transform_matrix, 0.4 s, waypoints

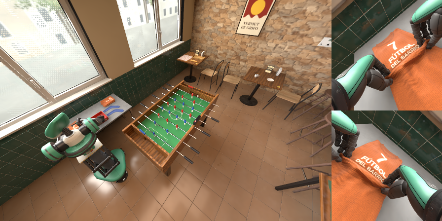R 592 -61 19, 0 11 -99, 98 17 2, 6, tips 16 32 126, 21 52 126, 4 54 126, -12 47 122, -28 49 109. L 585 97 18, 1 -12 -99, -99 16 -3, 6, tips 16 -29 125, 21 -49 125, 4 -50 125, -13 -47 122, -27 -50 109. Base. Camera -1169 -233 1436, 46 -48 -74, -77 -64 -6
right matrix: -0.176 0.984 0.005 0.592 0.979 0.175 0.108 -0.061 0.106 0.024 -0.994 0.019; gripper: 0.006; thumb: 0.016 0.032 0.126; index: 0.021 0.052 0.126; middle: 0.004 0.054 0.126; ring: -0.012 0.047 0.122; little: -0.028 0.049 0.109
left matrix: -0.163 -0.987 0.008 0.585 -0.980 0.161 -0.118 0.097 0.115 -0.027 -0.993 0.018; gripper: 0.006; thumb: 0.016 -0.029 0.125; index: 0.021 -0.049 0.125; middle: 0.004 -0.050 0.125; ring: -0.013 -0.047 0.122; little: -0.027 -0.050 0.109
base: 0.000 0.000 0.000

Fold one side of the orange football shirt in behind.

right matrix: -0.174 0.985 0.000 0.592 0.979 0.173 0.106 -0.062 0.104 0.018 -0.994 0.013; gripper: 0.000; thumb: 0.021 0.079 0.101; index: 0.018 0.028 0.114; middle: 0.005 0.042 0.120
left matrix: -0.162 -0.987 0.002 0.584 -0.980 0.161 -0.116 0.097 0.115 -0.021 -0.993 0.013; gripper: 0.000; thumb: 0.021 -0.074 0.103; index: 0.019 -0.026 0.113; middle: 0.005 -0.040 0.119; little: -0.027 -0.049 0.109
